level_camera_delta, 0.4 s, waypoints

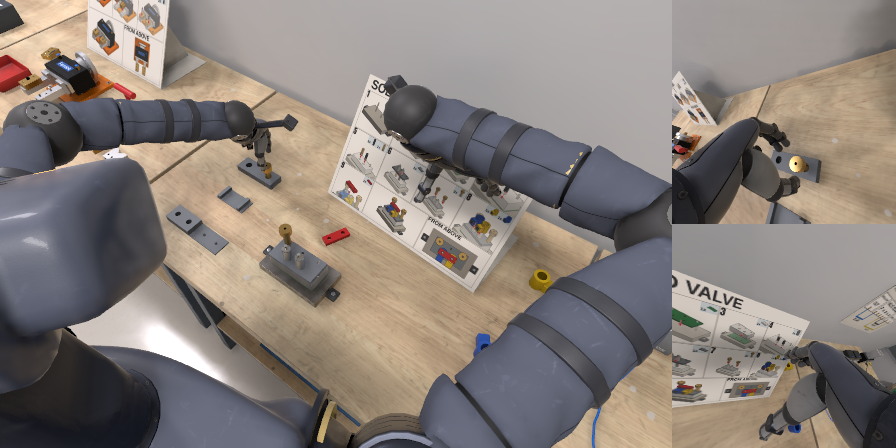R 184 547 491, 0 100 0, 96 0 28, 96, tips 15 -12 123, 21 106 124, 4 106 125, -13 107 122, -28 104 102. L -195 711 753, 0 100 0, 3 0 -100, 46, tips 15 -17 124, 24 -77 126, 7 -77 125, -10 -40 65, -21 -39 60. Base. Camera 799, -2 79 61, 100 3 0

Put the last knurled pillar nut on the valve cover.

R500500500 L502531500500500500501t500500500r500500499l501500499 B500500500
